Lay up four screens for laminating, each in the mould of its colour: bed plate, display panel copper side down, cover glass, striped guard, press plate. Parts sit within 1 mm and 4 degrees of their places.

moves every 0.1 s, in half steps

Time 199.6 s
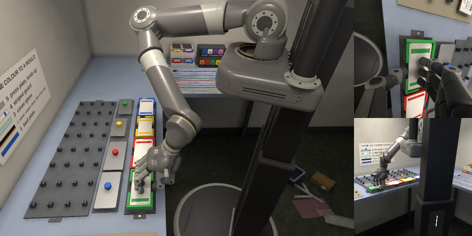C537 R482667378462592498408462493027t500472677i530523678m500523678r470523678e476557460

R498466502500500494500t500500499e499470514
R486452501501500492500t500503499e500458522
R456448499501500486500e504450524
R426450495501500480500e504442522
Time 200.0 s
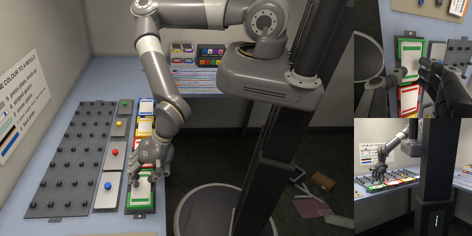C537 R476657378470595498405470493026t500474676i530523678m500523678r470523678e476549464

R414458494501500480500e505454520
R420464494501500482500e503470512
R440474496501500486500
R462486497499500492500
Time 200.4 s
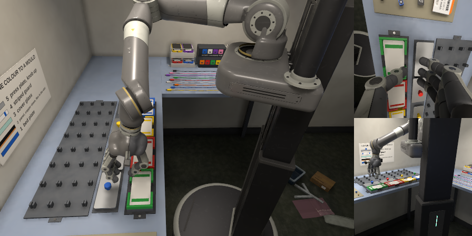C537 R461650376482598499402482493025t500475676i530523678m500523678r470523678e477541467

R484494499
hold
hold
hold
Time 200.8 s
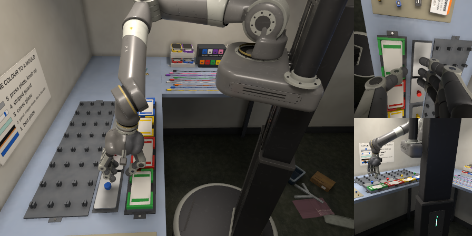C537 R460650376482598498402482493025t500475676i530523678m500523678r470523678e477540467

hold
hold
R500500500t500497501i500505501m500503501r500506501
Rt500482506i500530505m500519505r500521504
Rt500456506i500561501m500543505r500558503
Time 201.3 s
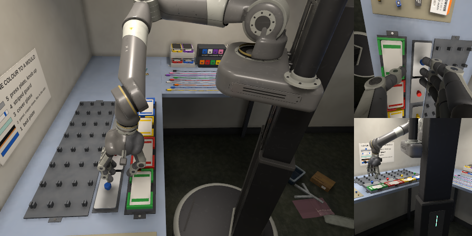C537 R460650376482598498402482493044t500466679i530540683m500533682r470535681e477540467

Rt500440500i500587482m500553501r500580488
Rt500449495i500566479m500549495r500571480
Ri500541478r500541481
Rt500485495i500518486r500519488
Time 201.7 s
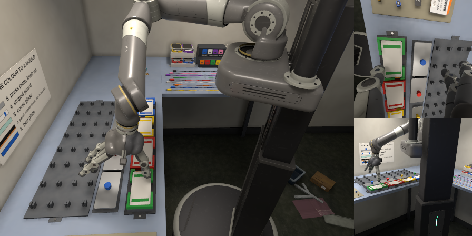C537 R460650376482598498402482493152t500412678i530617663m500588679r470613666e477540467

Rt500493497i500510492r500513490
hold
R498502500t500506499m500493500
R492504501500500498500t500511500m500489500r500503498
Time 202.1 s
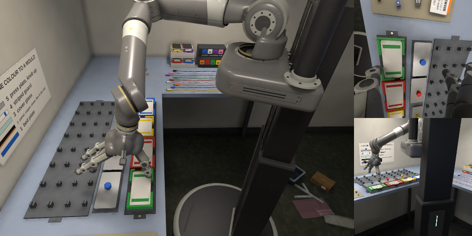C537 R459650376483598498402482493150t500412677i530625657m500585679r470624658e477541467

R488508501t500511499m500490499
R486510501500500496500t500509499m500490499
R484510501t500507499m500490499
R482510501500500496500t500507500m500489500
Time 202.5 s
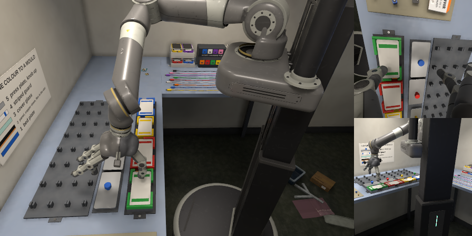C537 R456652377485599499401485493125t500423676i530625657m500571678r470625657e477542467

R484510501t500507500m500488500e500512500
R484510501500500498500t500507500m500488500e500518498
R484510501500500498500t500507500m500488500
R486510501500500496500t500508500m500488500
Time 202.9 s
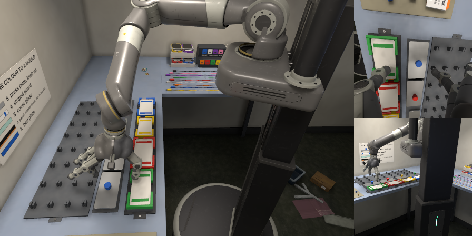C537 R453655377487599499401487493106t500430676i530625657m500559678r470625657e477545466

R484510501t500508500m500488500
R486510501500500498500t500509500m500488500
R486510501t500509500m500488500
R486510501500500498500t500510500m500488500
